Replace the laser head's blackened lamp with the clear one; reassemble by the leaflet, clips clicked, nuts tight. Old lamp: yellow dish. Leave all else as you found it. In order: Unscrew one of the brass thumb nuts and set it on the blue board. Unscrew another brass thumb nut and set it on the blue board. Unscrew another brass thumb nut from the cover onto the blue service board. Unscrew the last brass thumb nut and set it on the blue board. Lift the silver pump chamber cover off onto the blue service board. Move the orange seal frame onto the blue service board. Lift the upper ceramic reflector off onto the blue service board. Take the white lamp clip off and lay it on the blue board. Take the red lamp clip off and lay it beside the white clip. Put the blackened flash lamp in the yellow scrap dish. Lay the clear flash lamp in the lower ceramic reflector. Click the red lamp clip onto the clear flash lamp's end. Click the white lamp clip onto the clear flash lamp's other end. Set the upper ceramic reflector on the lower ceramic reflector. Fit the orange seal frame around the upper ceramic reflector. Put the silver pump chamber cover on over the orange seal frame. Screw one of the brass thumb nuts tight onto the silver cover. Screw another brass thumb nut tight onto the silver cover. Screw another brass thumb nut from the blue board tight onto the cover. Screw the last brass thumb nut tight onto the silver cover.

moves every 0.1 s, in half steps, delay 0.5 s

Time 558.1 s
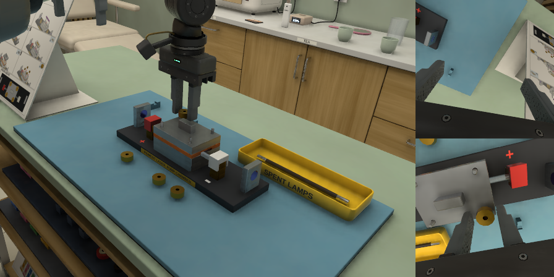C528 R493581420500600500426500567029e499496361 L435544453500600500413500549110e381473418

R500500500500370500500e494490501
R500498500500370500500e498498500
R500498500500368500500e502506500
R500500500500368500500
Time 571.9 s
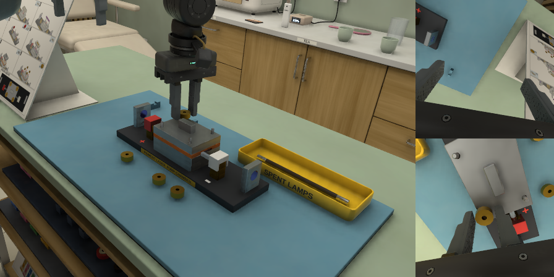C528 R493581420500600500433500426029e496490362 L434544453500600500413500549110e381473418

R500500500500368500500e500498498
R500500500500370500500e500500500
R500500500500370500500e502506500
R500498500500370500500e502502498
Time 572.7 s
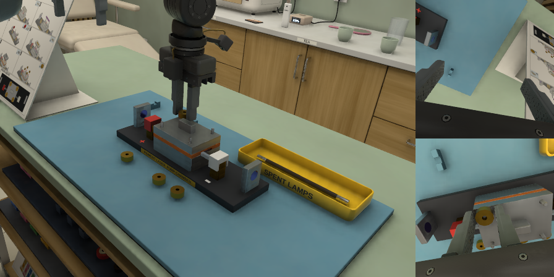C528 R493581421500600500579500438029e496490362 L435544453500600500413500549110e381473418

R500500500500368500500e500500500
R500500500500368500500e500500500
R500500500500368500500
R500500498500370500500
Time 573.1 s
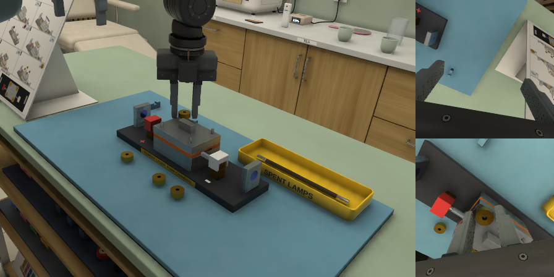C528 R493581421500600500598500522029e496490362 L434544453500600500413500549110e381473418

R498498500500378500500
R498498500500418500500
R500498500500464500500
hold
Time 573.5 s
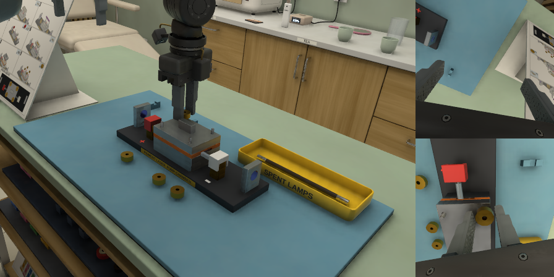C528 R493581421500600500536500593029e495489362 L435544453500600500413500549110e381473418

hold
R500500500500502500488
R498500500500512500500
R498500500500550500500
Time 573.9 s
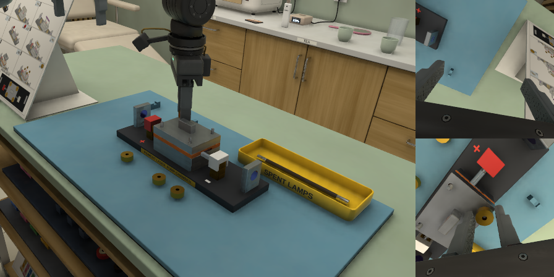C528 R493581421500600500479500598029e493486362 L434544453500600500413500549110e381473418

R498500500500594500500
R500500500500622500500
R500500500500628500500
R500500500500632500490
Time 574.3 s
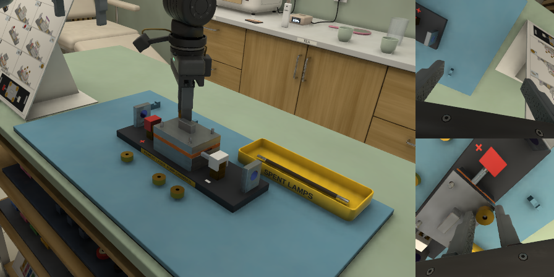C528 R493581421500600500480500598024e493486362 L434544453500600500413500549110e381473418

R500500500500630500500
R500500500500630500500e511520496
R500500500500632500500e507512497
R500500500500632500500e502504498
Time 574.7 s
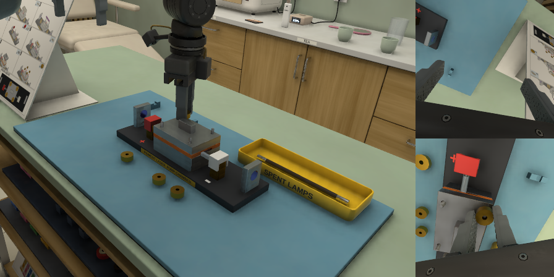C528 R493581421500600500549500587024e496491362 L435544453500600500413500549110e381473418

R500500500500630500500e500498498
R500500500500630500500e500496498
R500500500500630500500e502500498
R500500500500630500500e502500498
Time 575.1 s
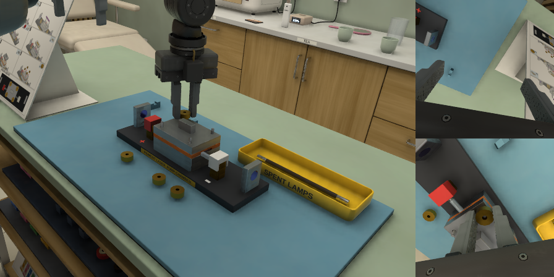C528 R493581420500600500598500518024e498495362 L434544453500600500413500549110e381473418

R500500500500632500500e502502498
R500500500500632500500e500500500
R500500500500632500500e500500500
R500500500500632500500e500500500
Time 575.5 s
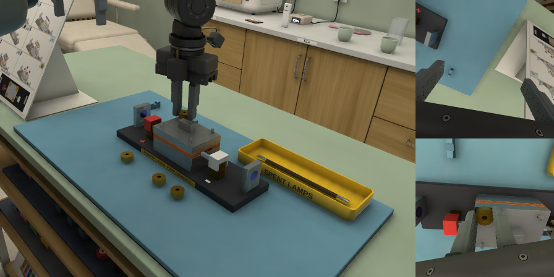C528 R493581421500600500577500437024e498495362 L434544453500600500413500549110e381473418

R500500500500632500500e500500500
R500500500500632500500e498496502
R500500500500630500500e500502502
R500500498498632500500e500502500
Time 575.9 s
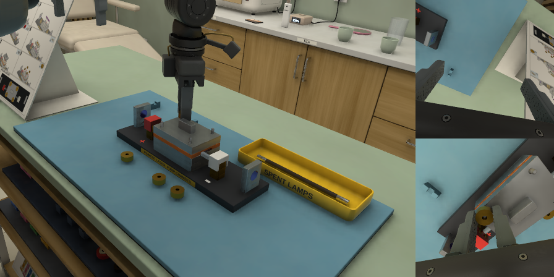C528 R493581421500600500511500401024e498495361 L434544453500600500413500549110e381473418

R500500498498632500500e498500502
R500500498500630500500e500502502
R500500500500630500500e500500500
R500500500500630500500
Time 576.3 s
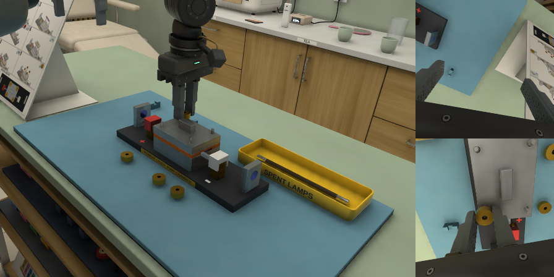C528 R493581421500600500423500436024e498495361 L434544453500600500413500549110e381473418

R500500500500624500500
R500500500500584500500
hold
hold
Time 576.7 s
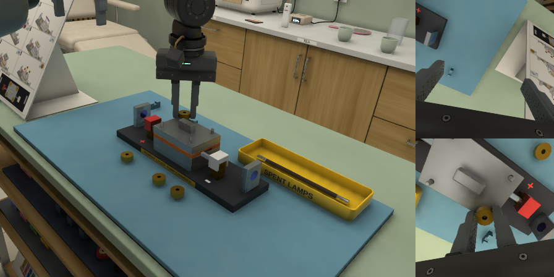C528 R493582421500600500402500518024e498495361 L434544453500600500413500549110e381473418

R500500500500500500500
hold
R500500500500500500510
R500500500500496500506
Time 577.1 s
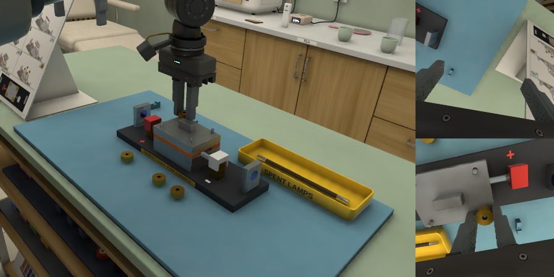C528 R493582421500600500428500570024e499498362 L435544453500600500413500549110e381473418

R498500500500470500500e496486499
R498500498500426500500
R498498498500390500500
R500498500500372500500
R500498500500368500500e486468502
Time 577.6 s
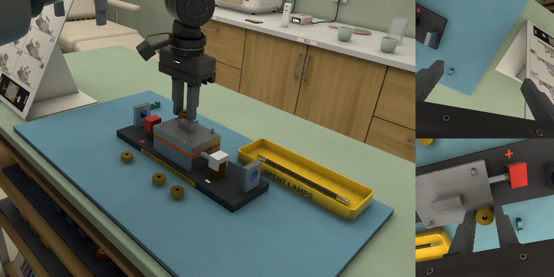C528 R493582421500600500428500570033e499498362 L434544453500600500413500549110e381473418

R500500500500364500500
R500500500500366500500e492482501
R500500500500366500500e498496500
R500498500500368500500e500502500
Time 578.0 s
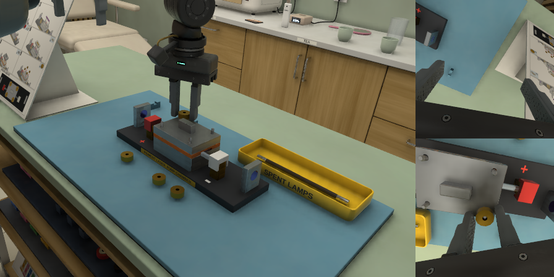C528 R493582420500600500403500525030e498495361 L434544453500600500413500549110e381473418

R500500500500366500500
R500498500500366500500e500500500
R500498500500366500500e502502498
R500500500500366500500e504506499
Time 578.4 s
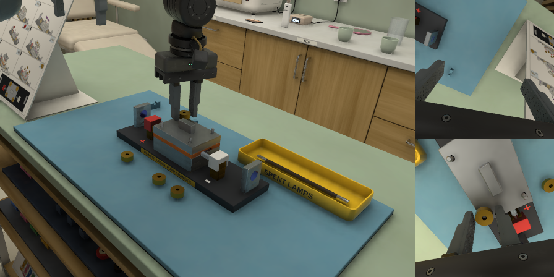C528 R493582421500600500427500432030e496490362 L434544453500600500413500549110e381473418

R500500500500366500500e500500500
R500500500500366500500e500500498
R498500500500366500500e500500498
R498500500500392500500
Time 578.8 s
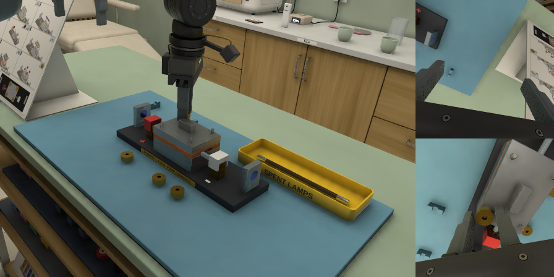C528 R493581421500600500508500400030e496490362 L434544453500600500413500549110e381473418

R500498500500440500500
hold
R500500500
hold
